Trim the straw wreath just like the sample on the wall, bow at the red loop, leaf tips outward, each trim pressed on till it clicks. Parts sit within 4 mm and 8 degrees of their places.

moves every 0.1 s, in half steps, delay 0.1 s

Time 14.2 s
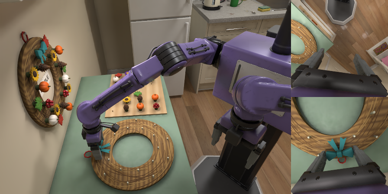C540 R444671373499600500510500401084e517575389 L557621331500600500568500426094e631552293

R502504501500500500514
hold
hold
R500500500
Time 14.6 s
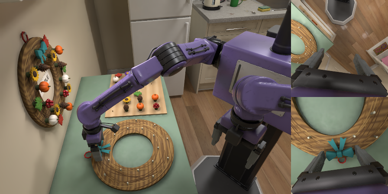C540 R444672373499600500510500400094e516576389 L558621331500600500568500426094e631551293

hold
R500500500
hold
hold
R501456512e512474499
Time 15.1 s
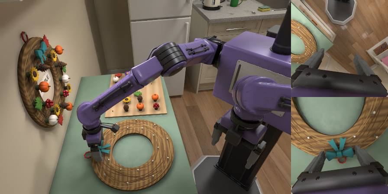C540 R444672373499600500510500401094e516576389 L558621331500600500568500426094e631552293

R501416528e520446506
R501408564500494500500e518430518
R503438598501486498464e505438530
R501472627501482498500e494450537
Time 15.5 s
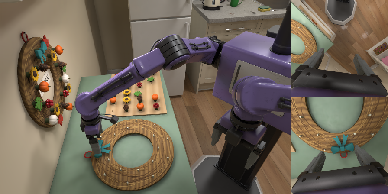C540 R444661378499600500511500401094e519568390 L557621331500600500568500426094e631552293

R499492635501482498500e488460541
R500500638500482500500e481466544
R501498636500482500500e478470550
R504498635500482500500e475474552
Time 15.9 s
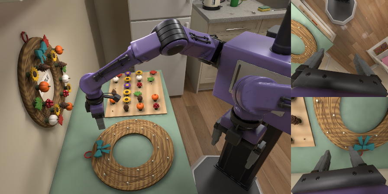C540 R445658401499600500522500402058e517560397 L557621331500600500568500426094e631552293

R504500635501482498500e473480556
R501500636501482498500e473484560
R501500636501482498500e471488564
R501500636502482501500
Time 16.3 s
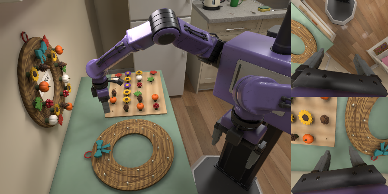C540 R446658426500600500534500406058e512556407 L558621331500600500568500426094e631551293

R504500635502482501500
R504500635502482501500
R501498636500482500500
R501498636500482500500e477508578
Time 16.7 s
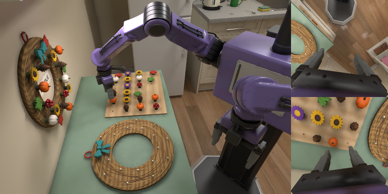C540 R446658451500600500544500410058e508554421 L558621331500600500568500426094e631551293

R501500636500482500500
R502500634502482501500
R502500634502482501500
R502506634502482501500
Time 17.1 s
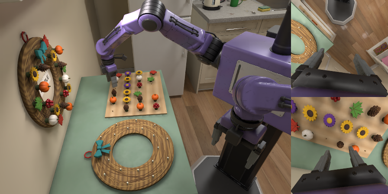C540 R447658476500600499554499416058e504556436 L557621331500600500568500426094e631552293

R502512634502482501500
R500520633502482501500
R501524632502482501500e490554587
R501522623500484500500e495560583
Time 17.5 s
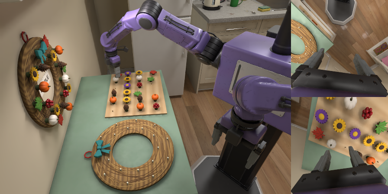C540 R447660500500600500564500423058e502561453 L558621331500600500568500426094e631552293

R501516609502486501500
R499508572502490501500
R498502533
hold
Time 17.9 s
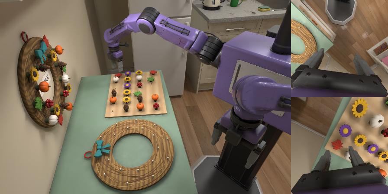C540 R448663520501600500571499430058e502571467 L557621331500600500568500426094e631552293

hold
R498498499
hold
hold
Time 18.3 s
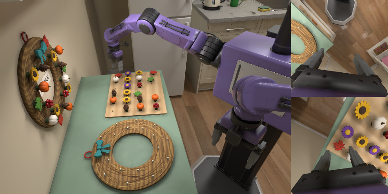C540 R448663521500600500571500430058e502572468 L558621331500600500568500426094e631552293

hold
hold
R501524498
R499550497
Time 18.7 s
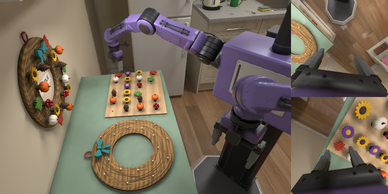C540 R448663521500600500571500430058e502572468 L557621331500600500568500426094e631552293

R500564500
R497556501
R500538500
R501522498
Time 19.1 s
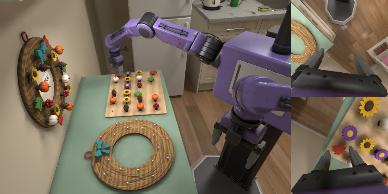C540 R447673521500600500571500430058e501578470 L557621331500600500568500426094e631552293

hold
hold
R500502500
hold
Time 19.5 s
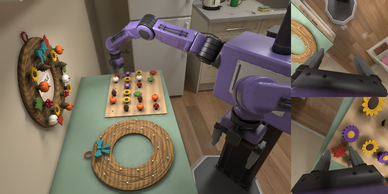C540 R448675521500600500571500430058e501579470 L558621331500600500568500426094e631552293

hold
R500498500500500500460
R502496501500500500460
R500496500500500500460
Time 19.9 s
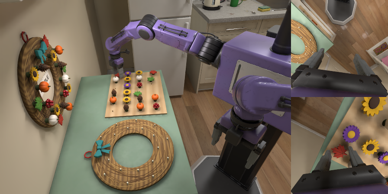C540 R447676521500600500571500430045e501579470 L557621331500600500568500426094e631552293

R501498498500500500490
R501500498500500500490
R500500500500500500490
hold
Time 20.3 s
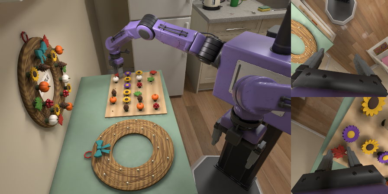C540 R448675521500600500571500430045e501579470 L557621331500600500568500426094e631552293

hold
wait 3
R503470499
R502440496500498500500
R500408478500494500500
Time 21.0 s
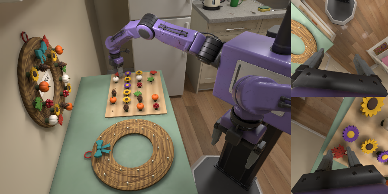C540 R448673521500600500571500430045e501578470 L557621331500600500568500426094e631552293

R501400455500490500500
R500420419500482500500e507424431
R499454391501476498500
R498482370499472497500
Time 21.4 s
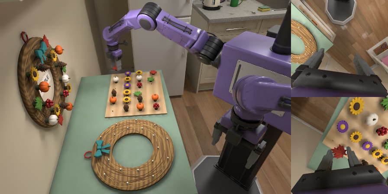C540 R447657511499600500577501436045e502565462 L558621331500600500568500426094e631552293

R496496365499470497500
R499500364498470499500
R499500364498470499500
R499500364498472499500e514474426
